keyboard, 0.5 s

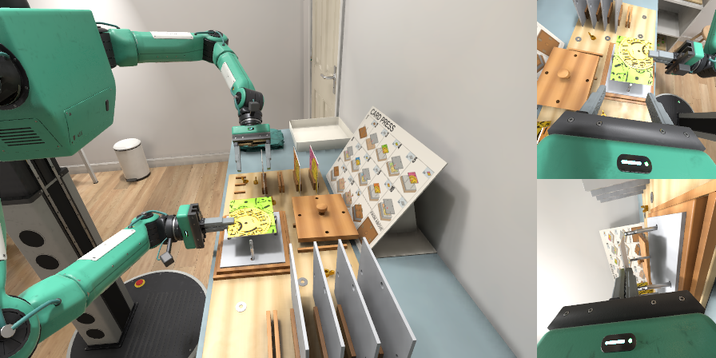R -130 455 554, 100 1 7, -1 100 0, 1. L -70 382 716, 3 72 -70, -100 0 -5, 75. Base. Camera 1360, -4 51 86, 100 7 0

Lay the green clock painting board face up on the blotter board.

R> a1 f4 s2 x1
